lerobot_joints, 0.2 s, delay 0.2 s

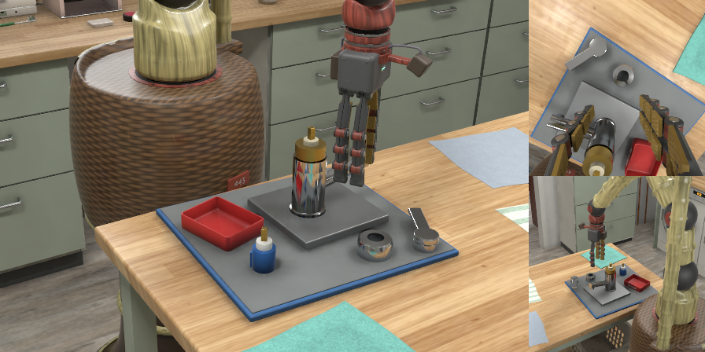R joints 12 8 29 100 0 41 153, 542 -105 152, 2 0 -100, 26 -97 1, 70. Torso joints 253. Camera 1138 -1024 674, -58 68 -45, 76 65 2
{"j1.pos": 11.7, "j2.pos": 8.4, "j3.pos": 29.1, "j4.pos": 99.9, "j5.pos": 0.0, "j6.pos": 41.4, "j7.pos": 153.2, "grip.pos": 53, "t1.pos": 253.4}

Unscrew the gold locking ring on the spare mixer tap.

{"j1.pos": 12.7, "j2.pos": -3.3, "j3.pos": 28.8, "j4.pos": 110.1, "j5.pos": 0.2, "j6.pos": 44.1, "j7.pos": 162.6, "grip.pos": 53, "t1.pos": 253.4}
